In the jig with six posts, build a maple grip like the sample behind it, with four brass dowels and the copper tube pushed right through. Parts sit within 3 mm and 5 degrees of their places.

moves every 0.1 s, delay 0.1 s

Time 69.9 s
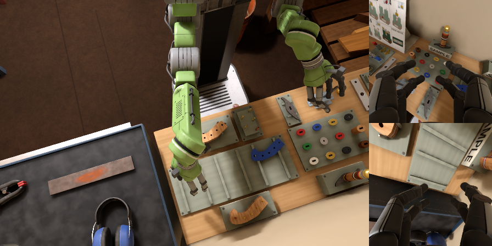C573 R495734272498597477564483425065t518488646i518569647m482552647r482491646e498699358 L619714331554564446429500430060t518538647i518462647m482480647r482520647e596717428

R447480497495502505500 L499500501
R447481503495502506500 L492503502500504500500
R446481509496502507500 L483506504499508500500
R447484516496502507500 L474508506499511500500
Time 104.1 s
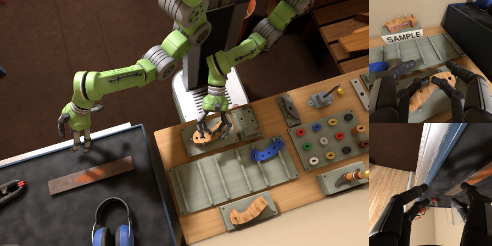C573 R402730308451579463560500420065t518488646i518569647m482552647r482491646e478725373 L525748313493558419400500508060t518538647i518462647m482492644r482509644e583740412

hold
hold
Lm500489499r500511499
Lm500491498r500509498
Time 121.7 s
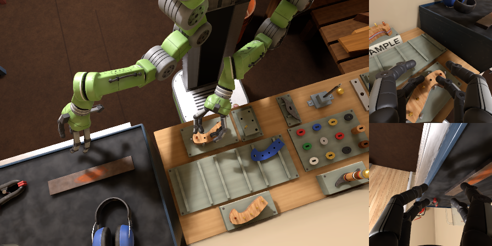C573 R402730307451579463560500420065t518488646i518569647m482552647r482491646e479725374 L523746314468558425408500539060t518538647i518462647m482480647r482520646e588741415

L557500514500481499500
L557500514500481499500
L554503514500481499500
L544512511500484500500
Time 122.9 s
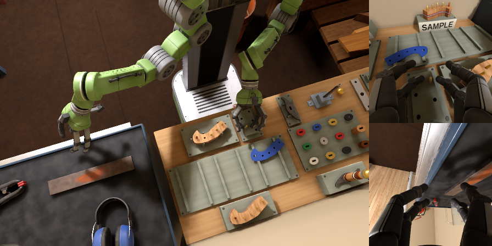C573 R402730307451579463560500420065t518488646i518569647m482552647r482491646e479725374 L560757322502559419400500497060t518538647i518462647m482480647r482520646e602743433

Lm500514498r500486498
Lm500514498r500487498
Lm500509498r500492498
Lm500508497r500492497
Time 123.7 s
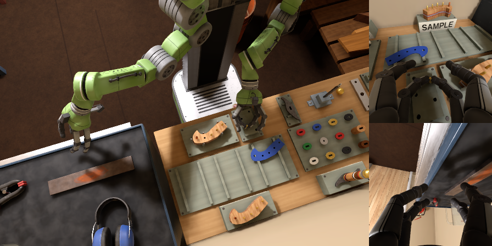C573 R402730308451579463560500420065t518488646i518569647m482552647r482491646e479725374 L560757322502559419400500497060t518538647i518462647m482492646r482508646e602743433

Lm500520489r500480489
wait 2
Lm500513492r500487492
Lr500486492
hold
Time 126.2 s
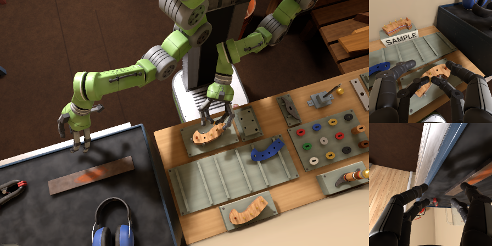C573 R402730307451579463560500420065t518488646i518569647m482552647r482491646e479725374 L524743321483559421402500521060t518538647i518462647m482492644r482508644e586740416

hold
hold
L501499501
L500500499
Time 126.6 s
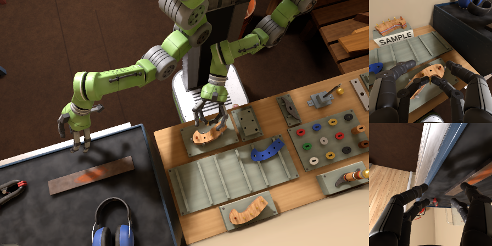C573 R402730308451579463560500420065t518488646i518569647m482552647r482491646e479725374 L522744321483559421402500521060t518538647i518462647m482492644r482508644e586740416

L497501486
L495503473500500501500
L494504472
L496504480
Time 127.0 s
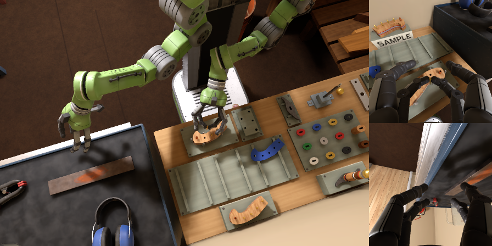C573 R402730308451579463560500420065t518488646i518569647m482552647r482491646e479725374 L520745316482559421402499521060t518538647i518462647m482492644r482508644e583740412

L499504491
L501504498
L501503502
L500504502
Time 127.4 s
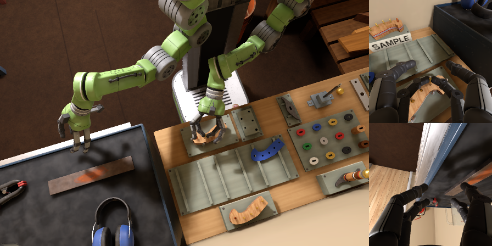C573 R402730307451579463560500420065t518488646i518569647m482552647r482491646e479725374 L519747310482559421402499521060t518538647i518462647m482492644r482508644e581740409

L500504501
L500503501
L501501501
hold
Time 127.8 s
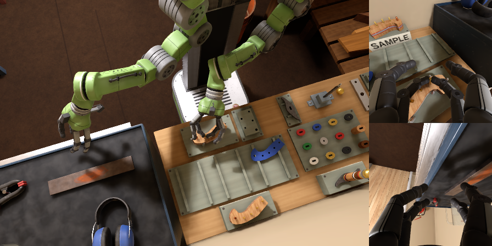C573 R402730307451579463560500420065t518488646i518569647m482552647r482491646e479725374 L519748310482559421402499521060t518538647i518462647m482492644r482508644e581740410

hold
L501502501
L500504501
L500505500
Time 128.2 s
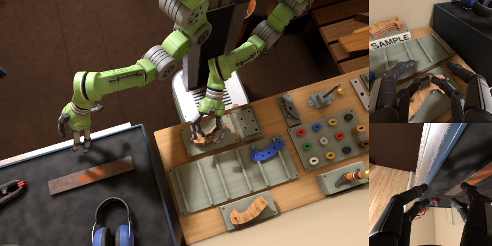C573 R402730308451579463560500420065t518488646i518569647m482552647r482491646e479725374 L519748310482559421402499522060t518538647i518462647m482492644r482508644e581740410

L501505500501500500500
L501505501
hold
hold
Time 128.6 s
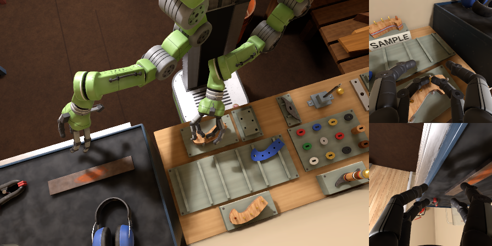C573 R402730308451579463560500420065t518488646i518569647m482552647r482491646e479725374 L519749310482559421402499521060t518538647i518462647m482492644r482508644e581741410

hold
Lm500489499r500511499
Lm500491498r500509498
Lm500490498r500510498
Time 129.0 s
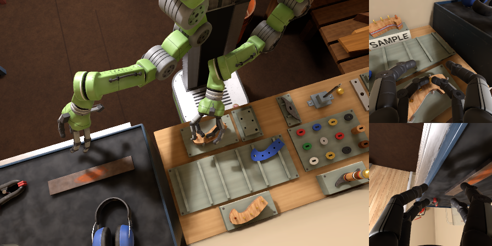C573 R402730308451579463560500420065t518488646i518569647m482552647r482491646e479725374 L519750310482559422402499521060t518538647i518462647m482486642r482514643e581741410

Lm500490501r500510501
Lm500495503r500505503
Lm500499504r500501504
L501499501
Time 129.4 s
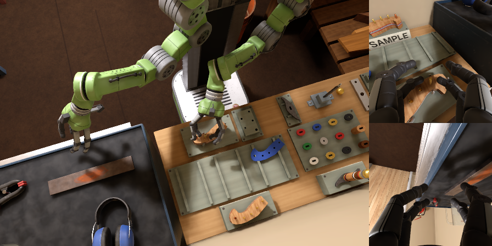C573 R402730308451579463560500420065t518488646i518569647m482552647r482491646e479725374 L519750310482559422402499521060t518538647i518462647m482478645r482522645e581741410

hold
Lm500501501
Lr500499501
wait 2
L498496490492499501500
L496493476485497502500
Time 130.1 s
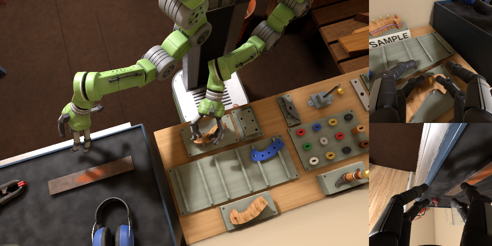C573 R402730307451579463560500420065t518488646i518569647m482552647r482491646e479725374 L519750310482559422402499521060t518538647i518462647m482480647r482520647e581741410

L495494464481496502500
L495496457480496502500
L495498454480496502500
L497497454480496503500
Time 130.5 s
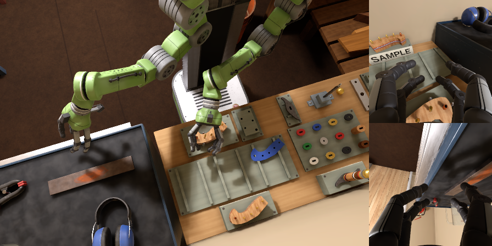C573 R402730308451579463560500420065t518488646i518569647m482552647r482491646e479725374 L516747294485536408401501516060t518538647i518462647m482480647r482520647e577744404

L498493455480497503500
L500489457480497503500
L502485467480496502500
L504485478482496502500
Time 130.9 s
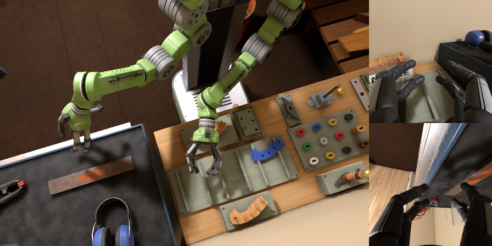C573 R402730307451579463560500420065t518488646i518569647m482552647r482491646e479725374 L515744277489513401401501511060t518538647i518462647m482480647r482520647e572744397

L502492490488498501500
L501501498495500501500
L502506501
L502507500
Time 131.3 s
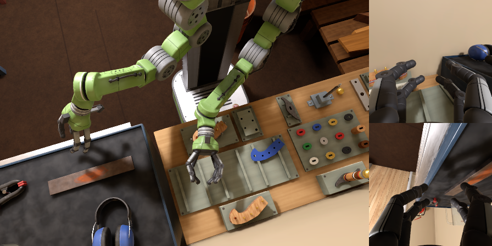C573 R402730307451579463560500420065t518488646i518569647m482552647r482491646e479725374 L516741271492496400400500508060t518538647i518462647m482480647r482520647e570745393

L502510500
L503512500
L504514500
L504516501
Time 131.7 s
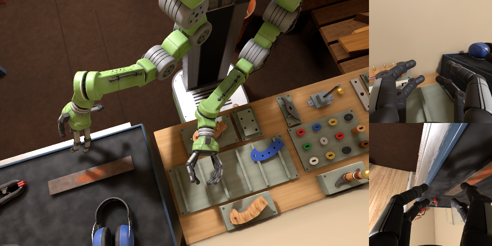C573 R402730308451579463560500420065t518488646i518569647m482552647r482491646e479725374 L516743270492499400400499508060t518538647i518462647m482480647r482520647e570744392

L504516502
L504516502
hold
L504515502
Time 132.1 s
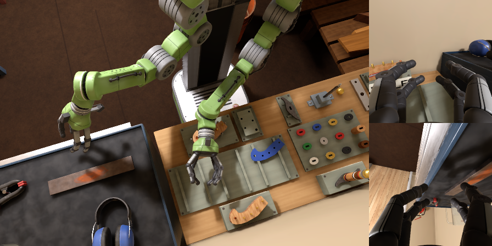C573 R402730308451579463560500420065t518488646i518569647m482552647r482491646e479725374 L516745270491500400400500509060t518538647i518462647m482480647r482520647e570744392

hold
hold
hold
hold
L505518503
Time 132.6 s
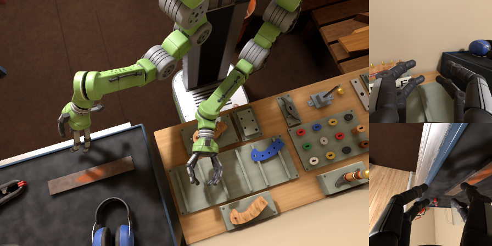C573 R402730308451579463560500420065t518488646i518569647m482552647r482491646e479725374 L516745270491499400400499509060t518538647i518462647m482480647r482520647e570744392

L505522504
L505525504
L505526503
L505523502
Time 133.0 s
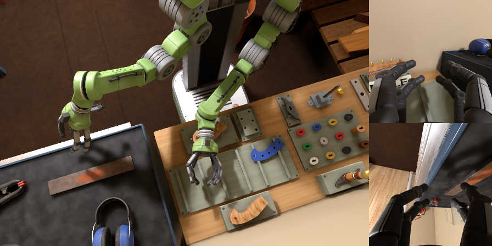C573 R402730308451579463560500420065t518488646i518569647m482552647r482491646e479725374 L516747270491499400400499509060t518538647i518462647m482480647r482520647e570745392

hold
hold
hold
L506520503
L507522503
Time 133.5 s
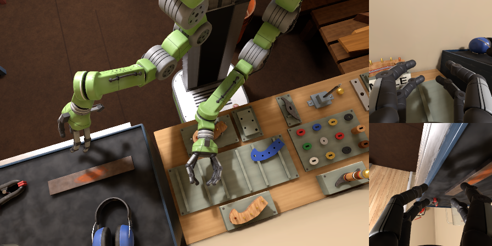C573 R402730308451579463560500420065t518488646i518569647m482552647r482491646e479725374 L515748270491499400400499509060t518538647i518462647m482480647r482520647e570745392

L507524503
L507524503
hold
hold
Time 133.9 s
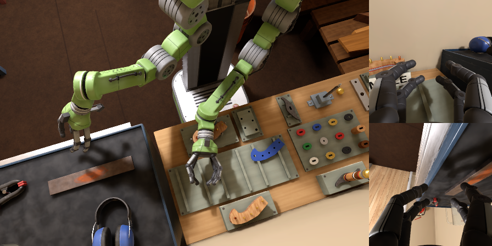C573 R402729308451579463560500420065t518488646i518569647m482552647r482491646e479725374 L515749270491498400400499509060t518538647i518462647m482480647r482520647e570745392

hold
L507507502498499499500
L507493503500499499500
L509483507500499500500
L511475514500500501500
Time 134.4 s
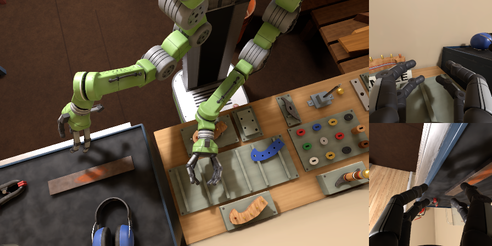C573 R402730307451579463560500420065t518488646i518569647m482552647r482491646e479725374 L516751270492503400400500508060t518538647i518462647m482480647r482520647e570745393

L518487528505500500500
L525492538508500500500
L529496544509499499500
L529496544510499499500
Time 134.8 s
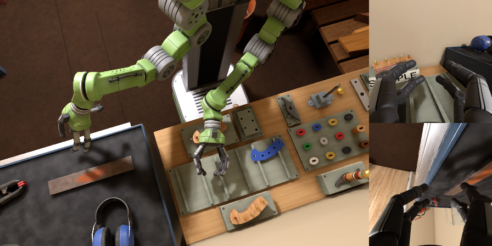C573 R402730308451579463560500420065t518488646i518569647m482552647r482491646e479725374 L525745282492512401400499508060t518538647i518462647m482480647r482520647e580747405

L529497544511499499500
L529497544511499500500
L529498545511498500500
L530498545512498500500
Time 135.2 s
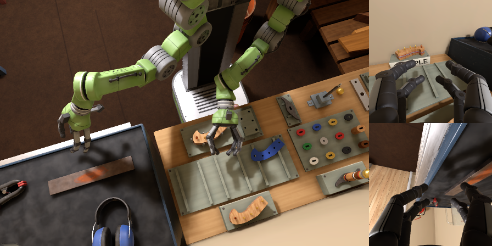C573 R402730307451579463560500420065t518488646i518569647m482552647r482491646e479725374 L536744298493525403400500507060t518538647i518462647m482480647r482520647e588747415

L530497545512499499500
L530497545512499499500
L529498545512499499500
L530498544512498500500
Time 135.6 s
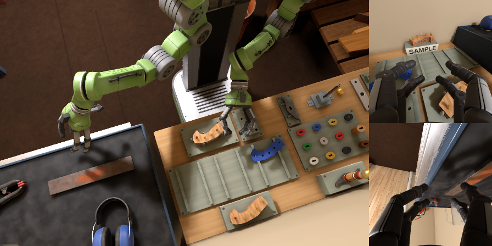C573 R402730308451579463560500420065t518488646i518569647m482552647r482491646e479725374 L550744318495542409400500505060t518538647i518462647m482480647r482520647e602743431

L529498542511498499500
L527498539511498499500
L521498531509499500500
L515499523506499500500
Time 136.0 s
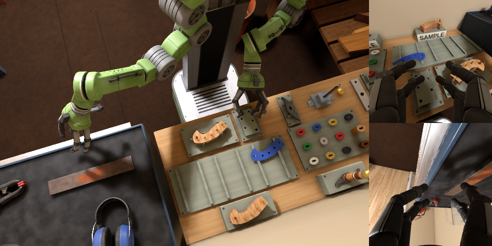C573 R402730308451579463560500420065t518488646i518569647m482552647r482491646e479725374 L561743334497555417400500503060t518538647i518462647m482480647r482520647e610738441

L508499512
L503500505502500499500
L500500501501500500500
hold
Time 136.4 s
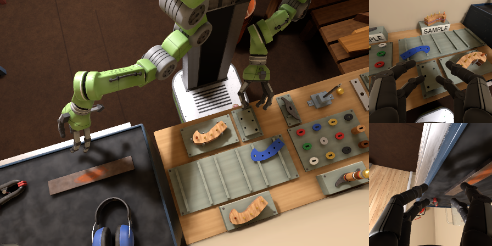C573 R402730308451579463560500420065t518488646i518569647m482552647r482491646e479725374 L564743339498559419400500503060t518538647i518462647m482480647r482520647e612736443

hold
hold
hold
hold
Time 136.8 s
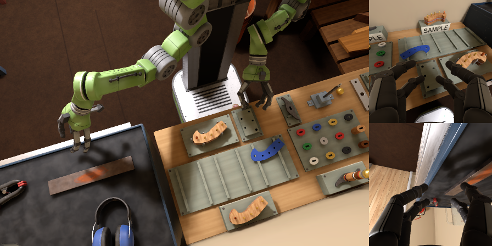C573 R402730308451579463560500420065t518488646i518569647m482552647r482491646e479725374 L564743339498559419400500502060t518538647i518462647m482480647r482520647e612736443

hold
hold
hold
hold
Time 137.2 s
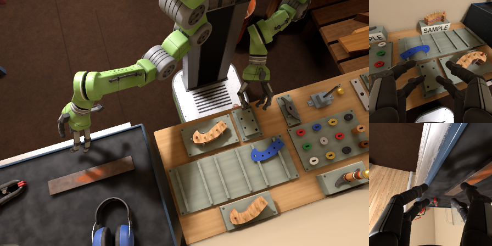C573 R402730308451579463560500420065t518488646i518569647m482552647r482491646e479725374 L564743339498559419400500502060t518538647i518462647m482480647r482520647e612736443

done
